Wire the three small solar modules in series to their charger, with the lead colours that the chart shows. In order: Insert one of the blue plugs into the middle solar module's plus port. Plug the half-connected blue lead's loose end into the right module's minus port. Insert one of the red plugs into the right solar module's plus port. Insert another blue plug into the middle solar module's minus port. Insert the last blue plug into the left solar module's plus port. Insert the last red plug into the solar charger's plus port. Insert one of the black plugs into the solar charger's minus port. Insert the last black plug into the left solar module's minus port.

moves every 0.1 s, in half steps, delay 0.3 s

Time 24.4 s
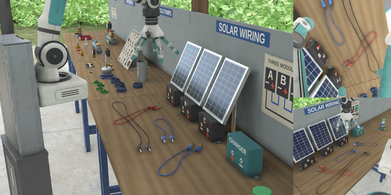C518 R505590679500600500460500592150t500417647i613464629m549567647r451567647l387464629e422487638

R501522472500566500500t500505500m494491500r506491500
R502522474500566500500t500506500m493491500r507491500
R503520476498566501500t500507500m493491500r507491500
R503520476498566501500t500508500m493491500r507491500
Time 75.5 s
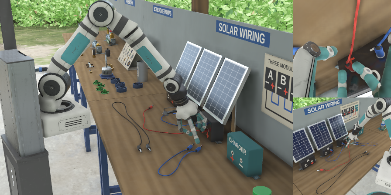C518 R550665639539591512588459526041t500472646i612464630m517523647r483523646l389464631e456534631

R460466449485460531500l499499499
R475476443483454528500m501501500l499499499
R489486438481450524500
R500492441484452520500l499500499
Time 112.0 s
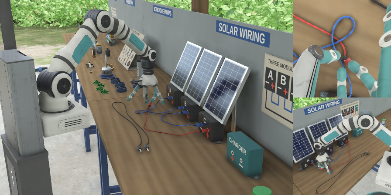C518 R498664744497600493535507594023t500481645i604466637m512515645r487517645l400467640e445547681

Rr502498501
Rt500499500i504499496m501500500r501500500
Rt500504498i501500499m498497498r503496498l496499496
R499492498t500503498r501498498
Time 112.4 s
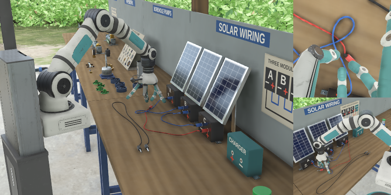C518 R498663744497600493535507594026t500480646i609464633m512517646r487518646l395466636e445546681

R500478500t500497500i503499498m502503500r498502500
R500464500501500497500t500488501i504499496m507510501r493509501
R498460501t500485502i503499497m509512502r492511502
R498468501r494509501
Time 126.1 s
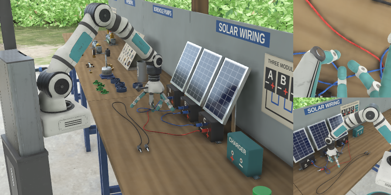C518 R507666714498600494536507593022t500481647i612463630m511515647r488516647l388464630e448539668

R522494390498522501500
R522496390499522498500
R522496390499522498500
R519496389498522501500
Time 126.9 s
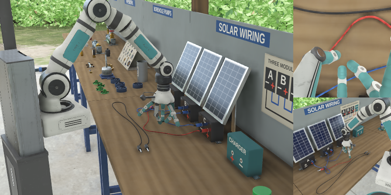C518 R516665667495600495564507577020t500482647i613464629m510514647r489515647l387464629e450532647

R522496390498522501500
R523496392498522501500
R523496392497522499500
R523496392499522498500
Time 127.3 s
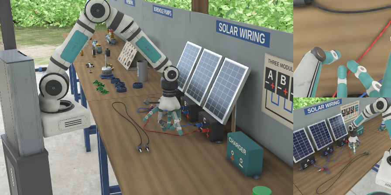C518 R521664644495600496576507565020t500482647i613464629m510514647r489515647l387464629e451531637

R521494393499522498500
R523494392500522500500
R523496392498522501500
R525498395498522501500
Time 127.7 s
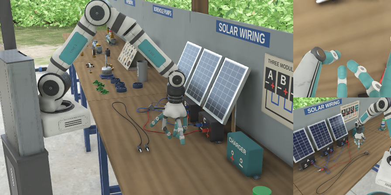C518 R526664621494600497585507552020t500482647i613464629m510514647r489515647l387464629e454533628

R525498400499522498500
R531500410499520498500
R535504422499516498500
R542510443498512501500
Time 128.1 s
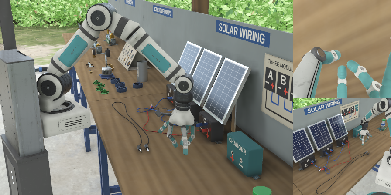C518 R532663598493600498593507537020t500482647i613464629m510514647r490515647l387464629e458536618

R547512461498510501500
R544512480499506498500
R535510490499504498500
R520506498
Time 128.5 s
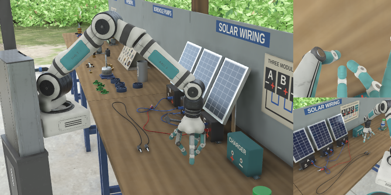C518 R540665583493600499596508527020t500482647i613464629m510514647r490515647l387464629e464543610

R505502502
hold
hold
hold
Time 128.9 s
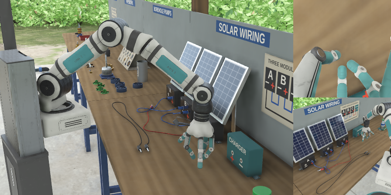C518 R547668581493600499597508524020t500482647i613464629m510514647r490515647l387464629e469550608

hold
R496498502
hold
R496496502
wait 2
R488492511500498500500
R477486524502494499500t500496500m502503500r498503500
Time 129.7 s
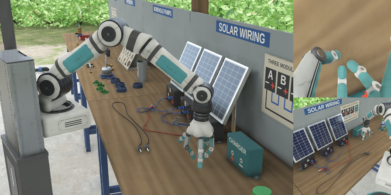C518 R547667582493600498597507524020t500482647i613464629m510514647r490515647l387464629e469550608

R462476544502490499500t500493500m505506500r496506500
R449468560504486498500t500490500m506509500r494509500
R437460573504482500500t500489500m507510500r493509500
R433458578504480500500r495507500
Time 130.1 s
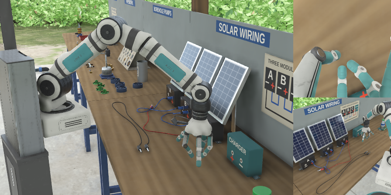C518 R545666584493600499596507526020t500482647i613464629m511515647r489515647l387464629e467547610

R433458582504480500500
R435462586507482501500
R440466590507482501500
R445470594508480502500
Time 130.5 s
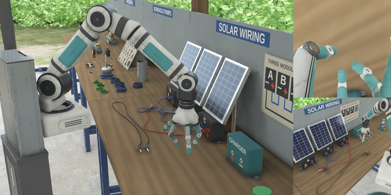C518 R533659598494600500592505538044t500470647i613464629m517524647r483524647l387464629e456536617

R452476599508480502500
R457482604508482502500
R462486605508482502500
R467490607508482502500
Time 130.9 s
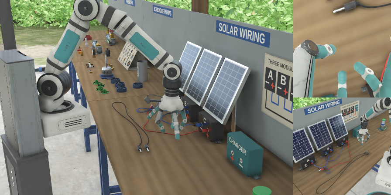C518 R520652618494600504586503551048t500468647i613464629m519526647r481526647l387464629e444527624

R472494607508482502500
R473496608508484502500
R473496608511484503500
R475496607511484503500
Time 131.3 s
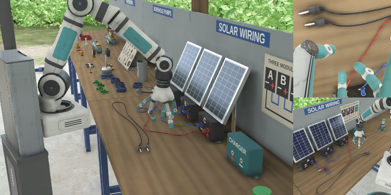C518 R512649640492599507578502562048t500468647i613464629m519526647r481526647l387464629e437523631

R475496607508484502500
R475496607508484502500
R475496607509484504500
R475494607509484504500
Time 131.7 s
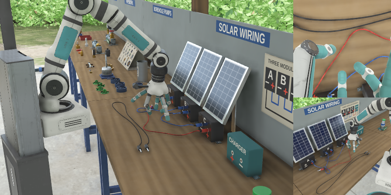C518 R506648664489599512570499571048t500468647i613464629m519526647r481526647l387464629e436523637

R475494607509482504500
R475496607509482504500
R475496607509484504500
R475496607509484504500
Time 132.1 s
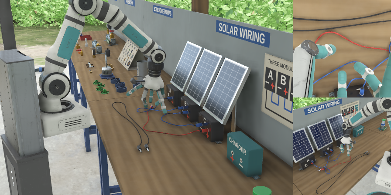C518 R501648687485598515561497579048t500468647i613464629m519526647r481526647l387464629e436524644

R475496607507484505500
R476496607507484505500
R476494607507484505500
R476494607507484505500
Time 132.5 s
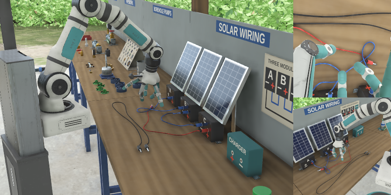C518 R495647711480596518551494586048t500468647i613464629m519526647r481526647l387464629e439527653

R474496606507484505500
R475496607507486505500
R476494607507486505500
R476496607507484505500
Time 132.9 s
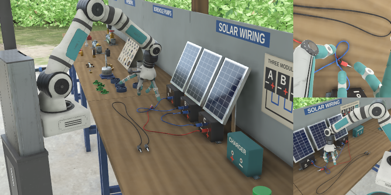C518 R490646735474595519540493591048t500468647i613464629m519526647r481526647l387464629e442533664

R475498605506484506500
R478504601506486506500
R485522586506488506500
R495544566505492504500
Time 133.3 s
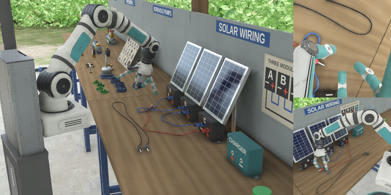C518 R484646758468593520530490595048t500468647i613464629m519526647r481526647l387464629e444542677

R504558541504496503500
R509564520
R512562500
R516554487502500499500
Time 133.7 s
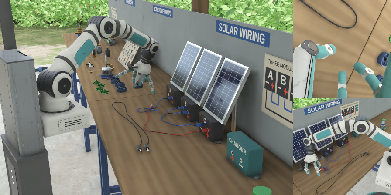C518 R481651777463591518521489597048t500468647i613464629m519526647r481526647l387464629e447557689

R515532465
R515512444
R516498434
R514496433
